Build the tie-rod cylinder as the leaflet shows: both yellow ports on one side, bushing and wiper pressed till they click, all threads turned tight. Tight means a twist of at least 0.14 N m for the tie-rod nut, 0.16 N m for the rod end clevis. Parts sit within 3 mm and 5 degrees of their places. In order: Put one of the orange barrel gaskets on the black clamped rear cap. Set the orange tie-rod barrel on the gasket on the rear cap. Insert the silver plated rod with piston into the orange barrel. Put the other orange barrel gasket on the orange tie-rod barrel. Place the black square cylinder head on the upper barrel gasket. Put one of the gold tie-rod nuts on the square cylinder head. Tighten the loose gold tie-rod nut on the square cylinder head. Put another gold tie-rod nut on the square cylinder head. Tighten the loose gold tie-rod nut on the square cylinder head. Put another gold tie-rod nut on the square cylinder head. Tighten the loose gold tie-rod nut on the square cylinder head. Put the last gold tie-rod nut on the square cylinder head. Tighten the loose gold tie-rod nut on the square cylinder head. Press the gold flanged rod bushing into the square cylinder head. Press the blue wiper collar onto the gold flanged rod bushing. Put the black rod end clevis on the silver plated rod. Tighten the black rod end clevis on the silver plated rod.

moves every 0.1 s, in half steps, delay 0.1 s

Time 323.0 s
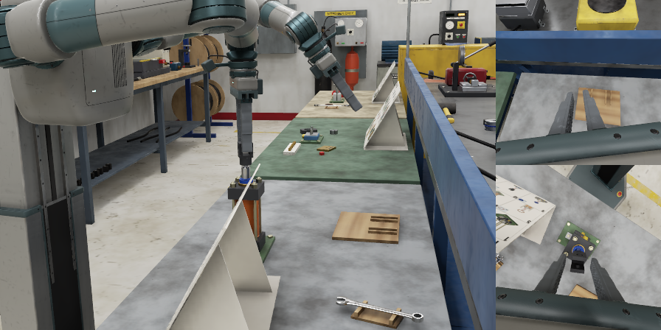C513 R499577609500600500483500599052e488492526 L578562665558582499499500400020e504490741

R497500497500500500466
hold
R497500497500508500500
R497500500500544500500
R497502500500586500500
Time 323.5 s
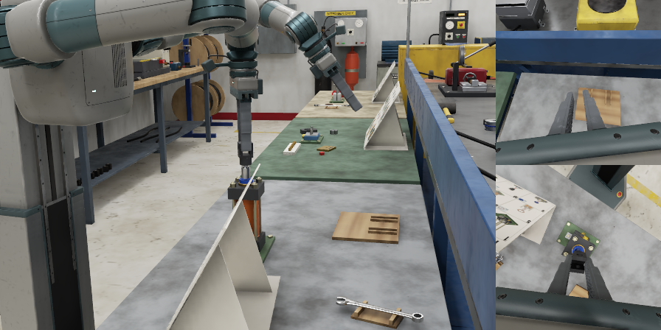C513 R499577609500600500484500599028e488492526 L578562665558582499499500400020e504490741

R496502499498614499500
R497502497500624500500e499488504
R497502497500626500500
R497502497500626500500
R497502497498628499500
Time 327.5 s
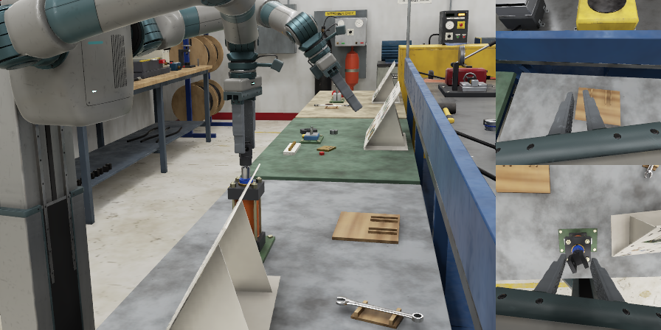C513 R499578609500600500471500404052e486480530 L578562665558582499499500400020e504490741

R498498499500374500500
R497498497500374500500
R497498497500374500500e502518494
R496500499500374500500
R497498500500374500500
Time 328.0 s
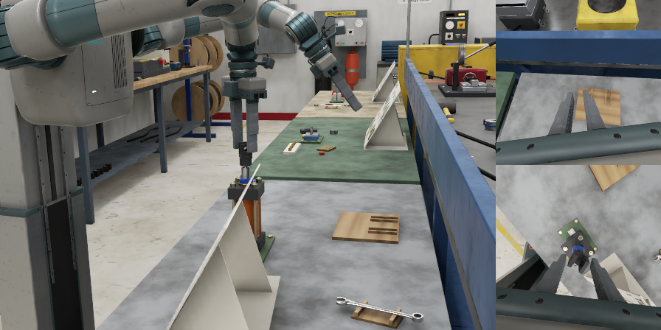C513 R499577609500600500563500423052e487485528 L578562665558582499499500400020e504490741

R497498500500374500500
R498498499500374500500
R497498497499374502500e503516497
R496498499499374502500
R496498499500374500500
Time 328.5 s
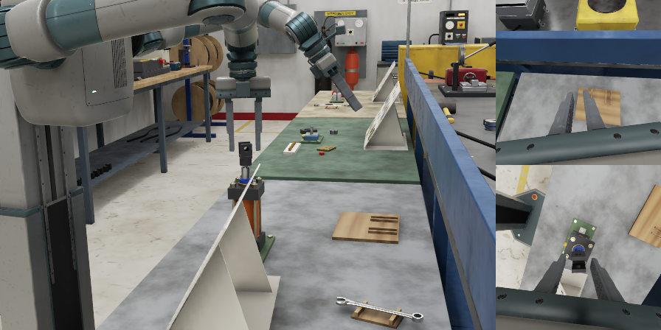C513 R499578609500600500600500510052e488488527 L578562665558582499499500400020e504490741

R497498500500374500500
R497498497500374500500e501512498
R497498497499374502500
R497498497499374502500
R497498500500374500500
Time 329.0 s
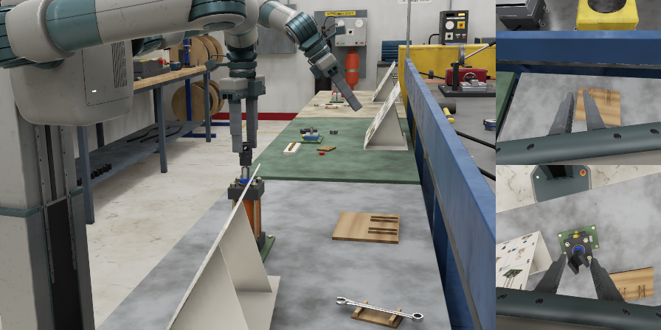C513 R499577609500600500547500588052e488491527 L578562665558582499499500400020e504490741

R497498500500396500500
R497498500500438500500
hold
hold
R497498497500500500460
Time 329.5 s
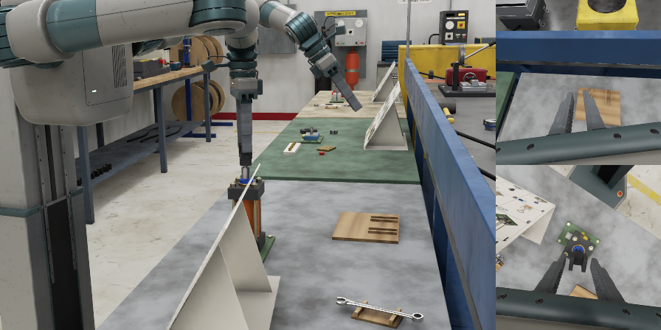C513 R499577609500600500483500599052e488493526 L578562665558582499499500400020e504490741

R497498497500500500460
R497498497500500500460
R496500499500500500490
R496500499500524500490
R496502499500566500490e500496503
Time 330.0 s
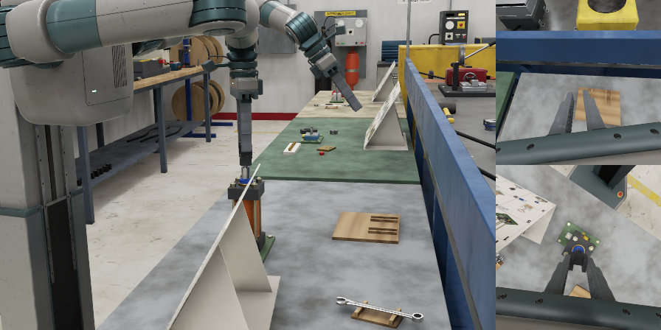C513 R499577609500600500483500598034e488493526 L578562665558582499499500400020e504490741

R496502499500602500500
R497502497500620500500
R497502497500626500500e499488504
R497502497500628500500
R497502497498628499500
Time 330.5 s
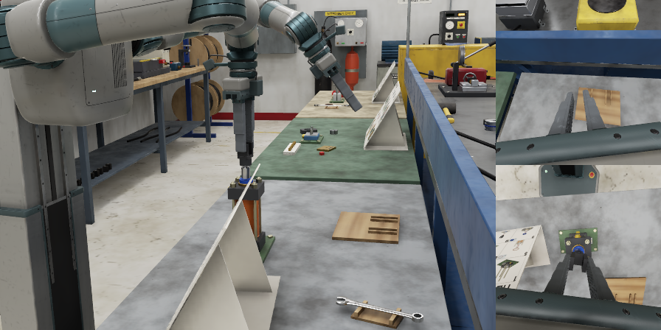C513 R499577609500600500551500586034e488491527 L578562665558582499499500400020e504490741

R497502497498628499500
R497502497498626499500
R497502497498626499500
R497502497498628499500
R497502497498628499500e501488508
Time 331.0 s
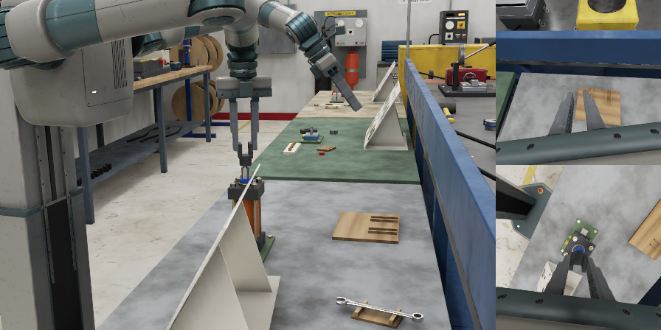C513 R499577609500600500600500506034e488488527 L578562665558582499499500400020e504491741

R497502497498628499500
R495502496498626499500
R495502496498626499500e499482510
R495502496498628499500
R496502499497628500500
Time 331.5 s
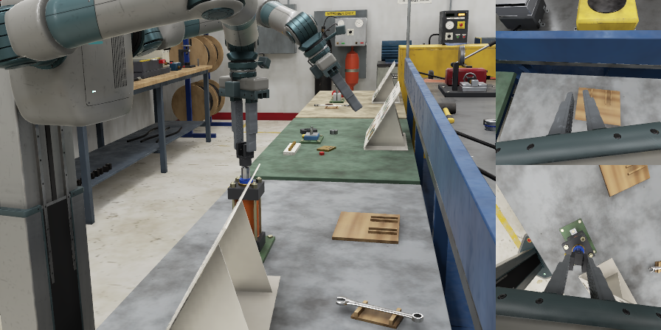C513 R500577609500600501560501420034e487485528 L578562665558582499499500400020e504490741

R496502499497628500500
R494502498499626502500e498480514
R494502498500626500500
R494502498499626502500
R496502499499628502500
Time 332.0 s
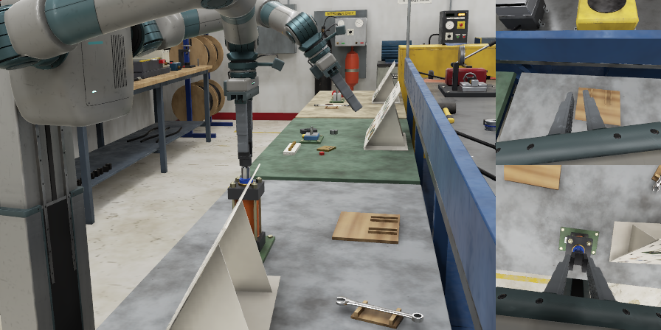C513 R500577609500600501467501406034e486480530 L578562665558582499499500400020e504490741

R496502499499628502500
R496502499499628502500
R496502499500604500500
R496502499500562500500
hold
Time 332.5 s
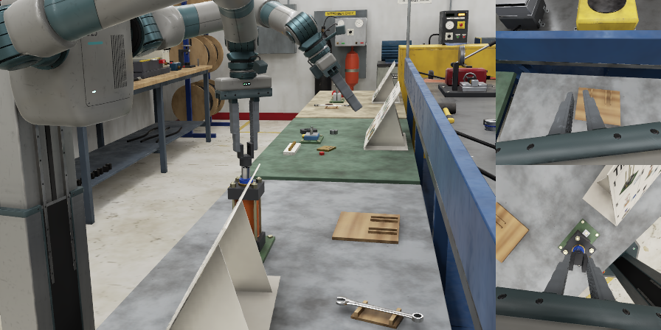C513 R500578609500600500404500472034e486475532 L578562665558582499499500400020e504490741

hold
hold
hold
R496502499499500502518
hold
hold
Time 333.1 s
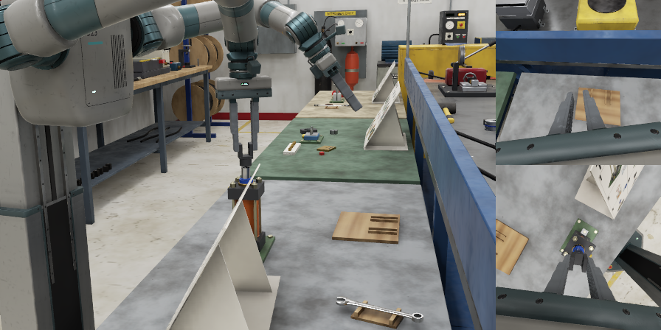C513 R499578609500600500401500483043e485475532 L578562665558582499499500400020e504490741

hold
R496498499500476500500
R496498499500436500500
R497498500500398500500
R497498500500380500500e505522491
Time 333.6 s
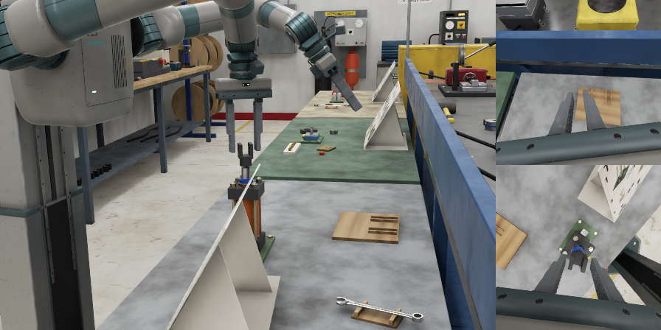C513 R499578609500600500405499468052e486476532 L578562665558582499499500400020e504490741

R498498499500376500500
R497498497500374500500
R496498499502374501500
R496498499502374501500
R498498499500374500500e504522493
